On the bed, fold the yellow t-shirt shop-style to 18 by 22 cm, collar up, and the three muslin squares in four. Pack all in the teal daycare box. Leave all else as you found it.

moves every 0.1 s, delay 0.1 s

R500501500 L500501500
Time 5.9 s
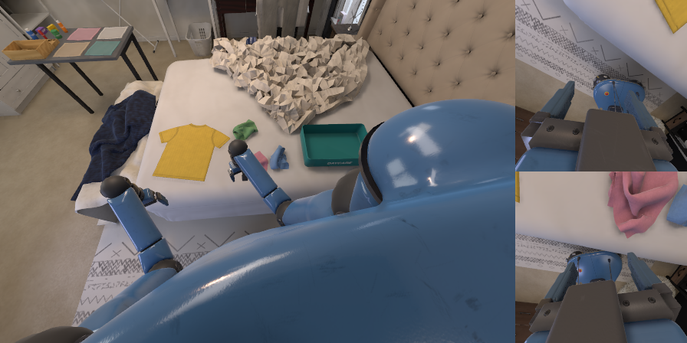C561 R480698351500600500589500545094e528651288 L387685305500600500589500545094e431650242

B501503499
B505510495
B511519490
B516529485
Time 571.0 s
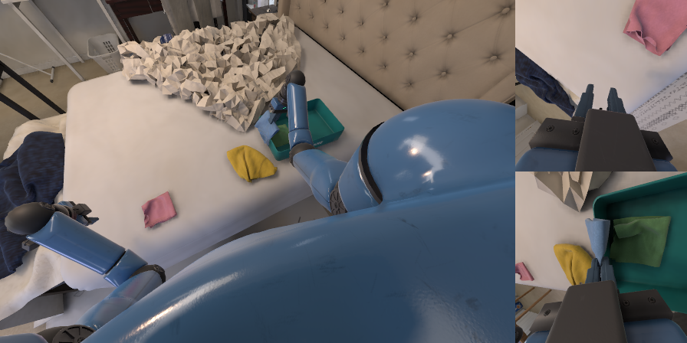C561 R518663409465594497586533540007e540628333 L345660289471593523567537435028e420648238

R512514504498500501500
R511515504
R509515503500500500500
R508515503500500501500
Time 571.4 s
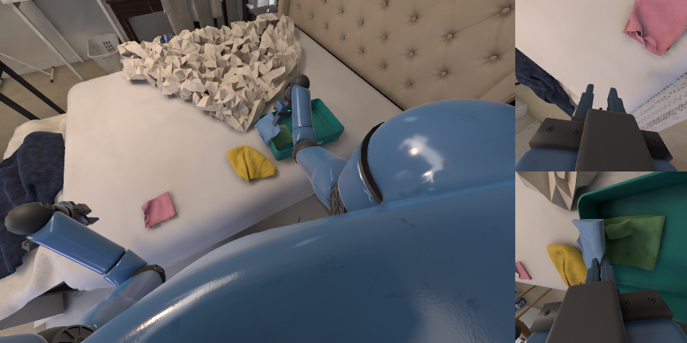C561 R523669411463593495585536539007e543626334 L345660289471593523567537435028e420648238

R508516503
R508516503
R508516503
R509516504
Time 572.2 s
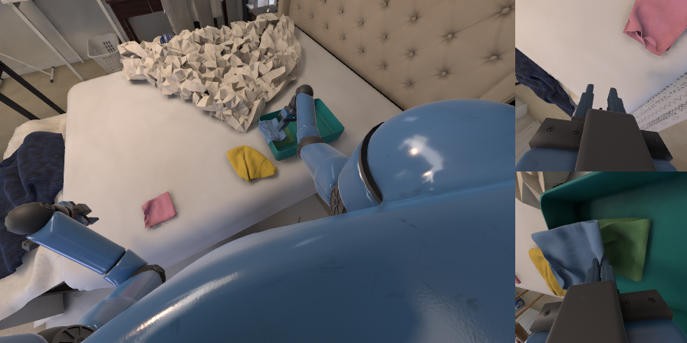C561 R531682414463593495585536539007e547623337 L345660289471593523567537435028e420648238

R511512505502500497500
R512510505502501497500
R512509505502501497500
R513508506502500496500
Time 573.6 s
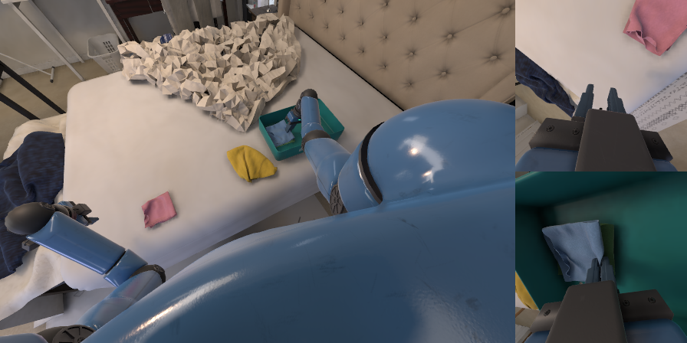C561 R543690419473596501588524540007e550619340 L345660289471593523567537435028e420648238

R500501501500501500512
R501502501500501500514
hold
R501501501
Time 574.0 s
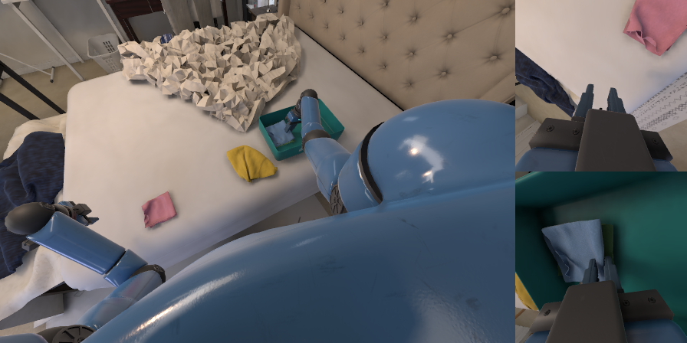C561 R544690419473596502589524539021e550619340 L345660289471593523567537435028e420648238

hold
R501501501
R503501502501500498500
R506500503502500496500
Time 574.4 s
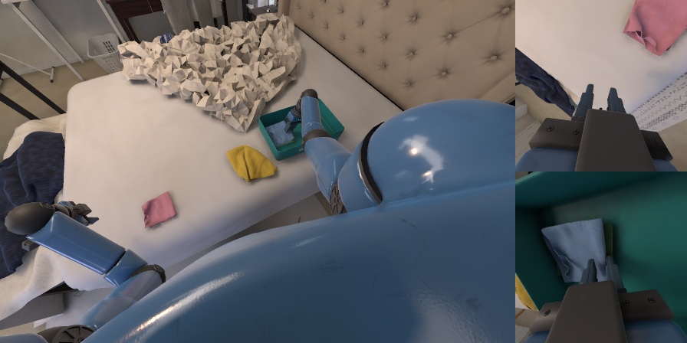C561 R544690419474596502589523539021e550619340 L345660289471593523567537435028e420648238

R509500504502501495500
R512498505502501494500
R513496505503501494500
R512493505503501494500
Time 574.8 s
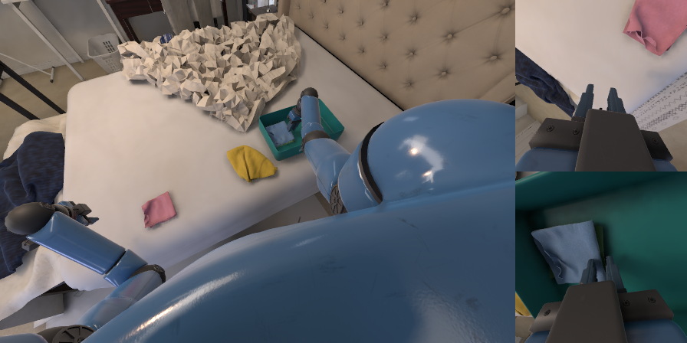C561 R548689421482598505591515539021e550620340 L345660289471593523567537435028e420648238

R510487504502501495500
R506479503502500496507
R500473501501500496500
R493470498501500497511
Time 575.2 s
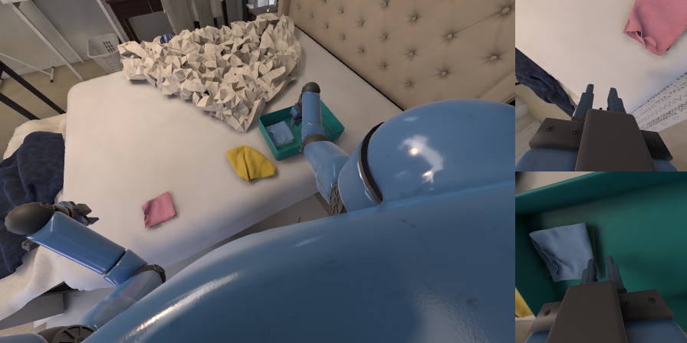C561 R552681422489599509592507539021e550622338 L345660289471593523567537435028e420648238

R487471495
R484476493
R489486495
hold
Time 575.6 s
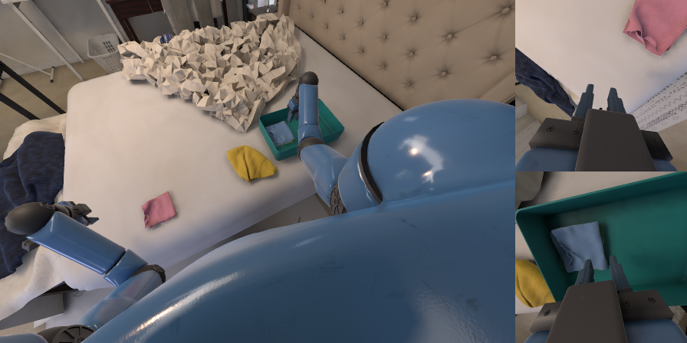C561 R546669420491599510592504539032e547624336 L346660290471593523567537435028e420648238

hold
hold
hold
hold
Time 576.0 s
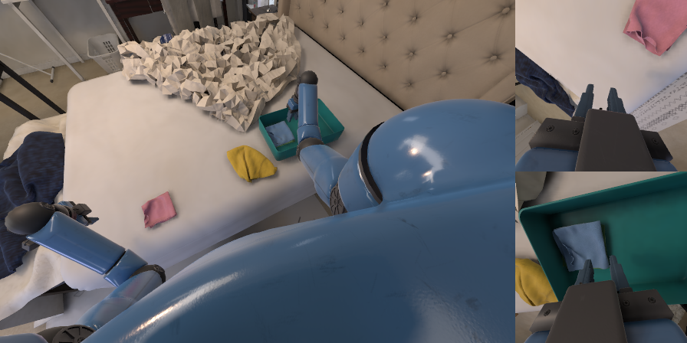C561 R546669420491599509592505539032e546625336 L345660289471593523567537435028e419648238

R495499498
R489497494501500500503
R481495490
R473493486502500500504
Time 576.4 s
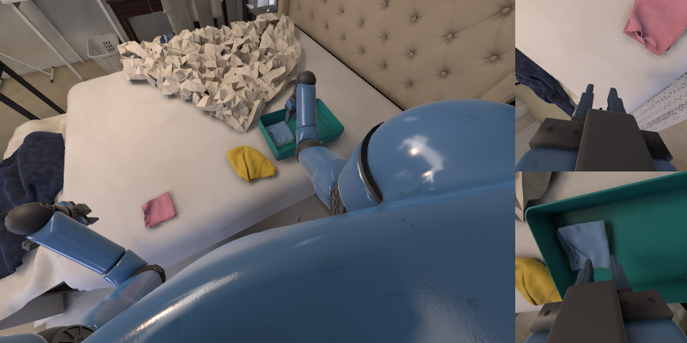C561 R543668418491599510592504539032e545626334 L345660289471593523567537435028e419648238

R467492482502499500500
R464493479502499501500
R463495478502499501500
R463497477
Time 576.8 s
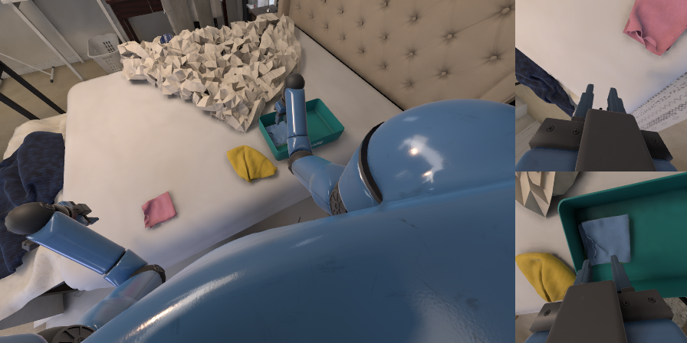C561 R528664410490599514592504540036e539632328 L346660289471593523567537435028e420648238

R462499477501499501500
R461501476501499501503
R462503474500499501500
R462503474500498501500
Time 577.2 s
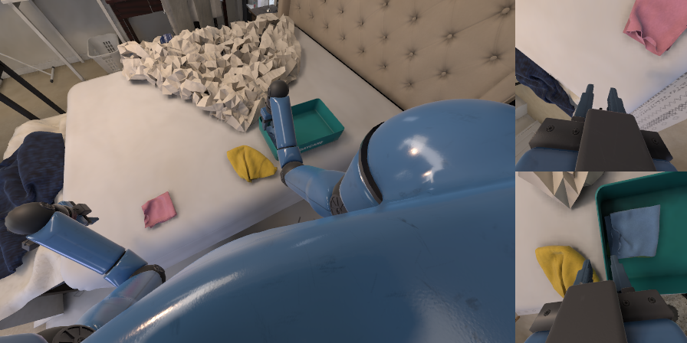C561 R511663400489598515591504541036e533638320 L345660289471593523567537435028e420648238

R461502474
R460502473500499501500
R460503472500499502500
R461504472500498502500
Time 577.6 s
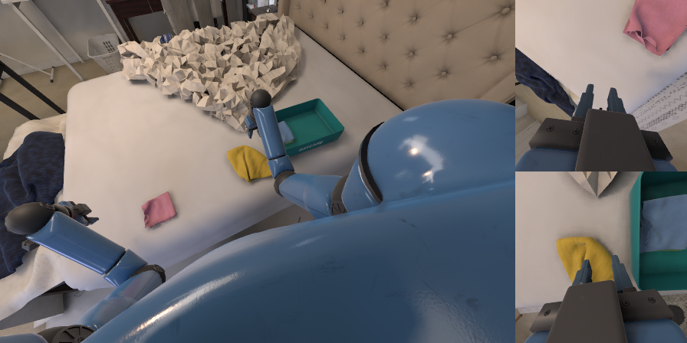C561 R494664388488598515590504543039e527641312 L345660289471593523567537435028e420648238

R461504472
R461503472500499501500
R461504472500498502500
R462504472
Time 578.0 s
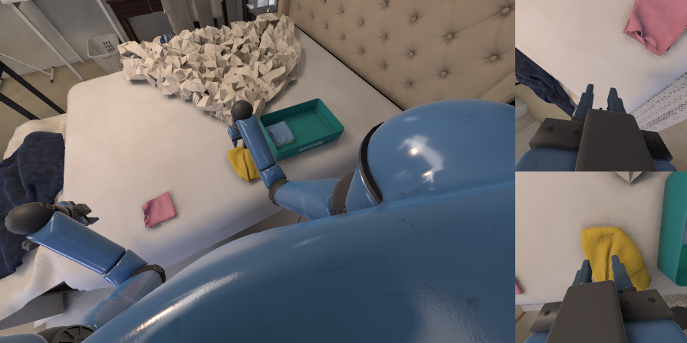C561 R476665376486598516589506545039e522644305 L345660289471593523567537435028e420648238

R462504472499499501500
R461505471499498501500
R460506471499498501500
R461507470498498501500
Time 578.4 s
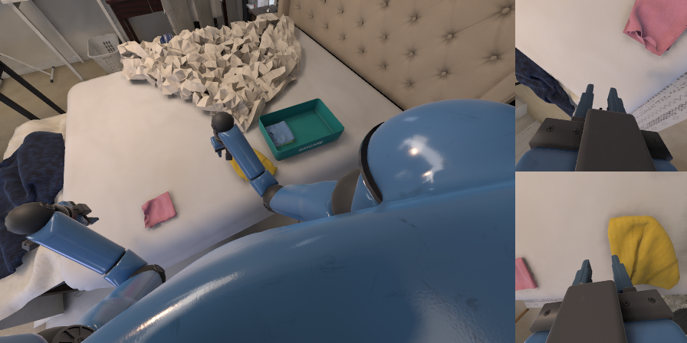C561 R459667363484598514588507547039e516644300 L345660289471593523567537435028e420648238

R461508470498498501500
R461509470498498501500
R461509470498498501500
R462510471498498501500
